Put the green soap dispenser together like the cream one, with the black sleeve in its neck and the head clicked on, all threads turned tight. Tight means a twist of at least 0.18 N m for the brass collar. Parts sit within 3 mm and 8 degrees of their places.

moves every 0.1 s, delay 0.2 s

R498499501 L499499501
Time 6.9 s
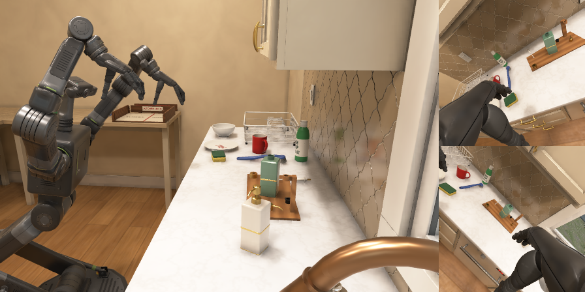C517 R423539510500600500599500511096t515488623i521606624m504606625r487607622l472604602e370554475 L446558600500600500401500489096t515512623i521394624m504394625r487393622l472396602e383546657

hold
Li501500500r500511501l500502501
Li502500500m501500500r500542494l502524507
Lm502500500r502564467l506554496
Li502500500r503552448l507562468
Lr502525453l504539454
Ll502512462
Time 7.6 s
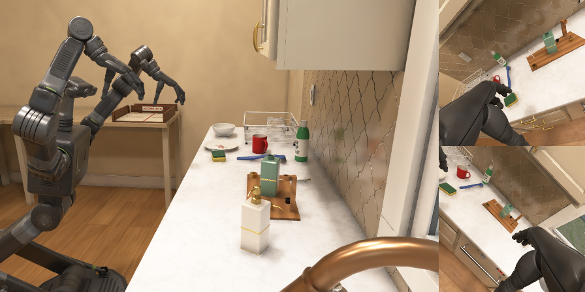C517 R423539510500600500599500511096t515488623i521606624m504606625r487607622l472604602e370554475 L446558600500600500401500489096t515512623i523395624m505394625r488449604l476436606e383546657

hold
Lr500499497
Lr500500498l500500498 B501501498
Lr500499499 B503502492
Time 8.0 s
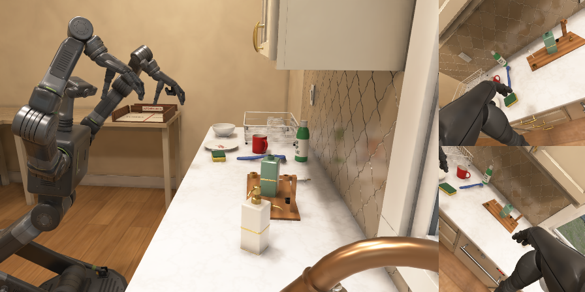C517 R423539510500600500599500511096t515488623i521606624m504606625r487607622l472604602e370554475 L446558600500600500401500489096t515512623i524395624m506394625r490461568l479461561e383546657

B505505484
B508507475
B511510467
R500498502 L499499502 B514512459
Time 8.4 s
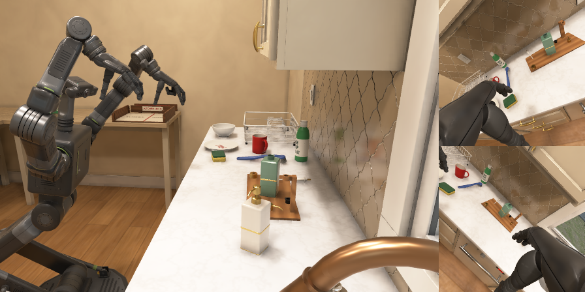C517 R421539508500600500600500508096t515488623i521606624m504606625r487607622l472604602e367554475 L448558598500600500400500492096t515512623i524395624m506394625r490460566l478461560e388546657

B517514452
B519515446
B521517439
B523519433
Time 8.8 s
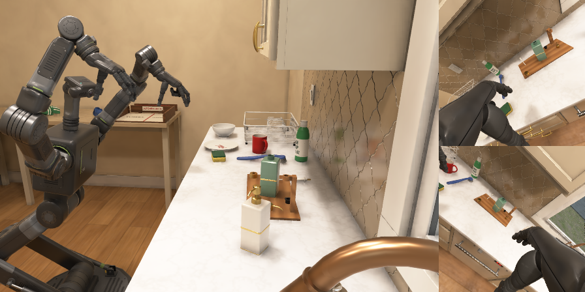C517 R417539502500600500600500495096t515488623i521606624m504606625r487607622l472604602e358554476 L454558588500600500400500505096t515512623i524395624m506394625r490460566l478461560e403546653

B525520429
B526521425
B527522421
B528522419
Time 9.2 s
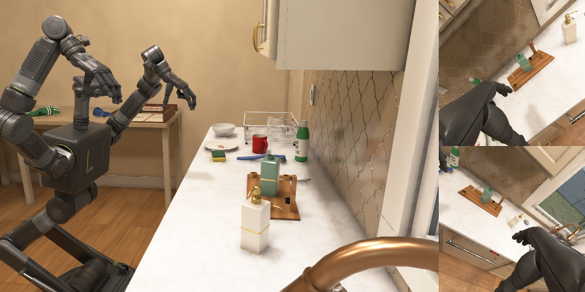C517 R408539494500600500597500475096t515488623i521606624m504606625r487607622l472604602e344554479 L461558570500600500403500525096t515512623i524395624m506394625r490460566l478461560e425546643

B530523416
B530523415
B530523415
B529523416
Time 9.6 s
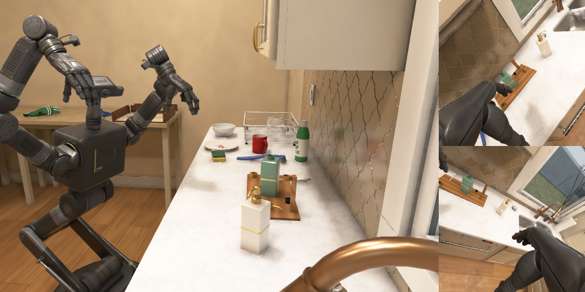C517 R395539485500600500588500453096t515488623i521606624m504606625r487607622l472604602e329554487 L465558546500600500412500547096t515512623i524395624m506394625r490460566l478461560e448546626

B529523417
B528522421
B527521424
B525520428
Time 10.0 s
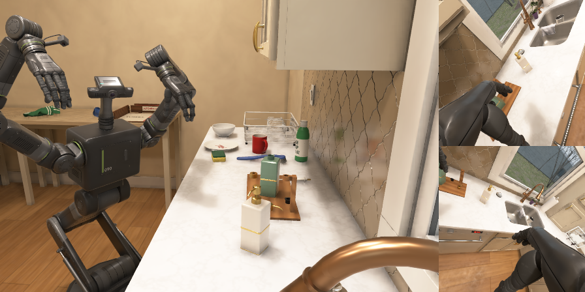C517 R380539481500600500574500432096t515488623i521606624m504606625r487607622l472604602e317554499 L463558523500600500426500568096t515512623i524395624m506394625r490460566l478461560e466546605

B523518432
B521517437
B520516442
B517515449
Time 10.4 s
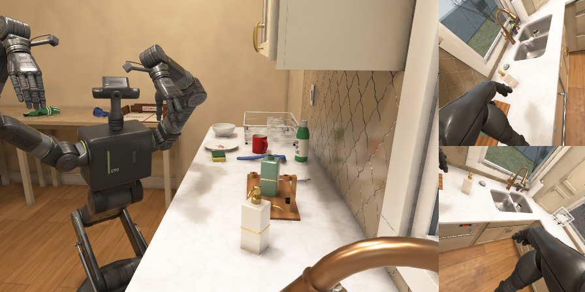C517 R367539480500600500558500419096t515488623i521606624m504606625r487607622l472604602e309554510 L457558503500600500442500582096t515512623i524395624m506394625r490460566l478461560e476546584

B515513457
B512510465
B510508472
B506506480
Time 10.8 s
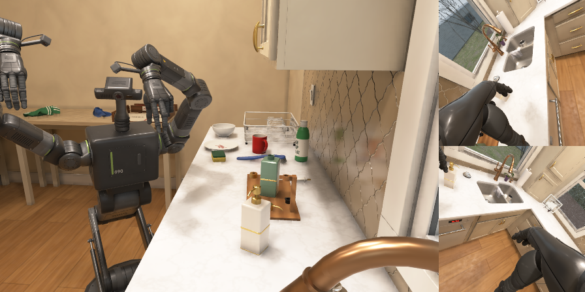C517 R358539481500600500546500411096t515488623i521606624m504606625r487607622l472604602e305554518 L450558491500600500454500589096t515512623i524395624m506394625r490460566l478461560e481546569

B503503489
hold
hold
hold
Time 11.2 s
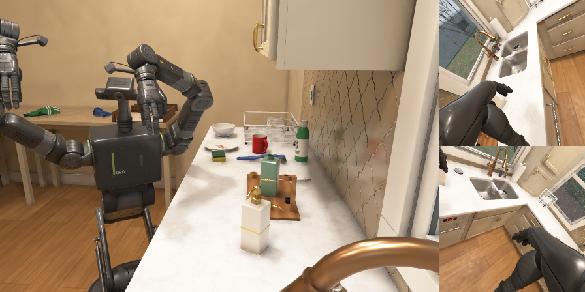C517 R354539481500600500541500409096t515488623i521606624m504606625r487607622l472604602e304554521 L447558487500600500459500591096t515512623i524395624m506394625r490460566l478461560e482546565

hold
hold
hold
hold
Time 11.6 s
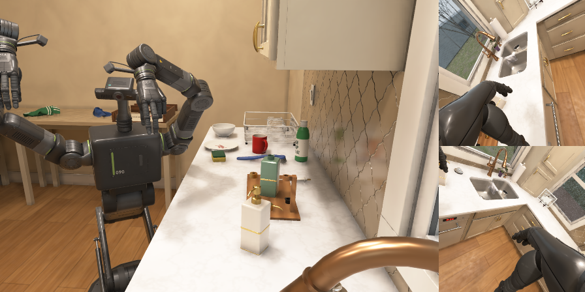C517 R354539481500600500541500409096t515488623i521606624m504606625r487607622l472604602e304554521 L447558487500600500459500591096t515512623i524395624m506394625r490460566l478461560e482546565

hold
L508494500t500496501i500507501m500504500
L518490499501501501500t500490501i500513501m500510500
L534495504501502501500t500489501i500514501m500512500
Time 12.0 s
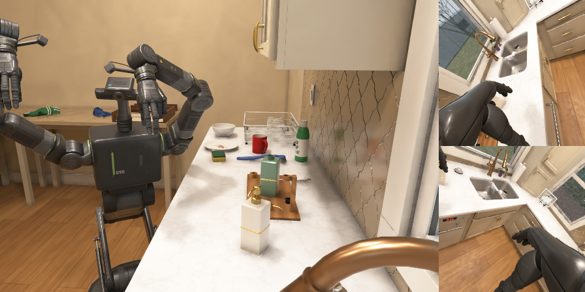C517 R354539482500600500541500409096t515488623i521606624m504606625r487607622l472604602e304554521 L449557487500600500459500591096t515510624i524399625m506396625r490460566l478461560e482546565

L546505510500503501500t500488500i500511500m500512500
L555513515500504500500t500488500i500511500m500512500e545515521
L558516516500505500500t500487500i500511500m500512500e544517524
L559517516499506500500t500486500i500511500m500512500e543520525
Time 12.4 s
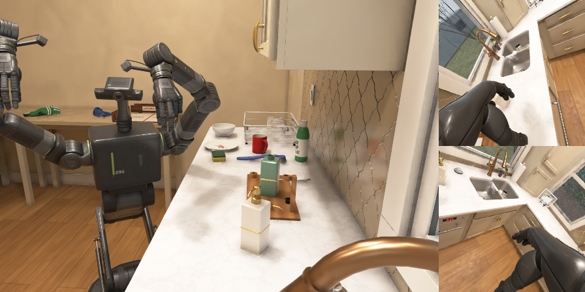C517 R354539481500600500541500409096t515488623i521606624m504606625r487607622l472604602e304554521 L465559489499600501463499593071t515497624i524413626m506410625r490460566l478461560e494550569

L558518516499505500500t500488500i500512500m500512500e540524525
L558517516499505500500t500490500i500505500m500512500e536524525
L559518516500505500500t500493500i500506500m500505500e532525524
L560518516500505499500t500498500m500504500e528524524
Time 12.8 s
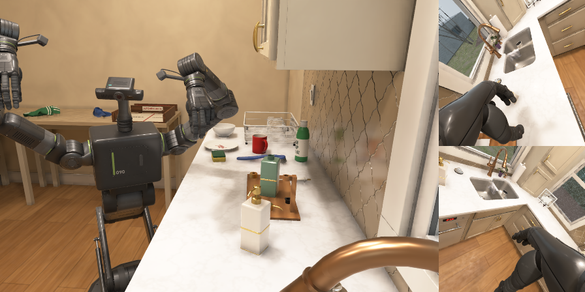C517 R354539481500600500541500409096t515488623i521606624m504606625r487607622l472604602e304554521 L488566495499600500470500595041t515482624i524426626m506425625r490460566l478461560e510559580

L558518516500505499500t500497500e524524523
L558518516499505500500t500492499i499505499m500506499r500500499l501500499e521522522
L558518515499505500500t500499500i500500499m500501500r501500500l501500500
L559518515499505500500i500499500
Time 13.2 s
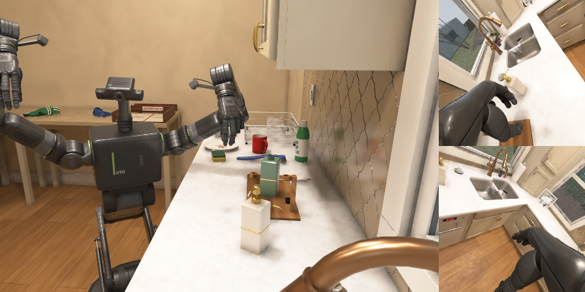C517 R355539482500600500541500409096t515488623i521606624m504606625r487607622l472604602e304554521 L515575502499600500478500597029t515475624i523431625m506431625r490460566l479461560e521568589

L558518515500505499500t500503500
L558517516500505499500t500501500r499500500
L557517516500505500500r499500500e507513509
L558517515499505500500e505511506
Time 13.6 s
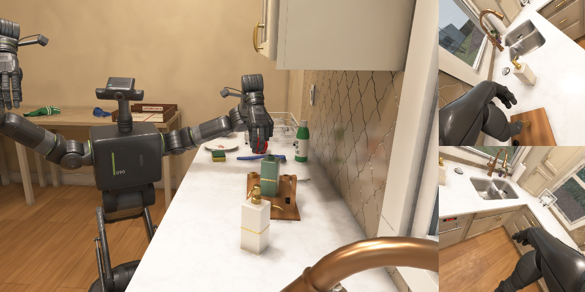C517 R355539482500600500541500409096t515488623i521606624m504606625r487607622l472604602e304554521 L536582507500600500484500599033t515477624i524429625m506429625r491460566l479461560e526577595

L556519515499505499500e504509501
L545522512499506499500
L532525509500506499500
L519528505499507500500
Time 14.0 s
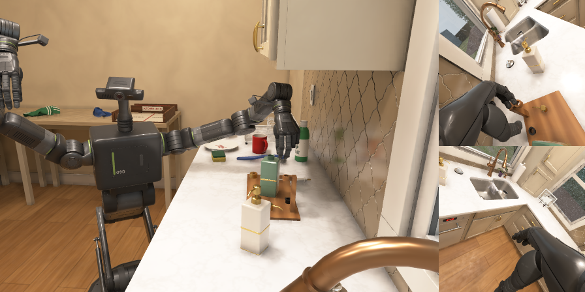C517 R355539482500600500541500409096t515488623i521606624m504606625r487607622l472604602e304554521 L560592513500600498492502600033t515477624i524429625m506429625r490460566l479461560e528581596

L508532503499507500500
L502536502499507499500
L500537502499508499500
L499538501499508500500
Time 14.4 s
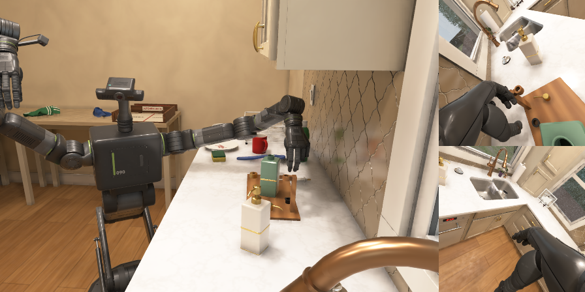C517 R355539482500600500541500409096t515488623i521606624m504606625r487607622l472604602e304554521 L564604514500600498501502600033t515477624i524429625m506429625r490460566l479461560e530588599

L499537500499508500500e504515507
L498537498501507500500m501497500e502512505
L498529498500506500500
L498517499500504500500
